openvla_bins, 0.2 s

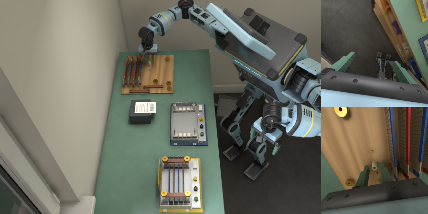R -68 -286 2090, 7 65 76, -100 2 8, 31. L 452 160 1461, 7 64 76, -64 -55 53, 110. Base. Camera 1445, -7 -65 -76

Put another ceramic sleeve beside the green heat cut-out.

129 133 133 128 128 128 71 128 128 128 128 128 128 255 128 128 128
